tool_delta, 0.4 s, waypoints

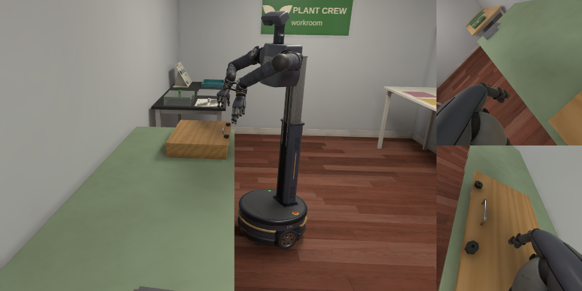R 54 566 2467, 0 100 0, -54 0 -84, 96, tips 15 -12 123, 24 105 125, 6 107 126, -10 40 66, -21 39 60. L 113 535 1994, 0 100 0, 22 0 98, 96, tips 15 12 123, 23 -106 124, 7 -106 125, -10 -40 66, -21 -39 59. Base. Camera 1588, 1 33 94, 100 -2 0

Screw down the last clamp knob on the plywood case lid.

done
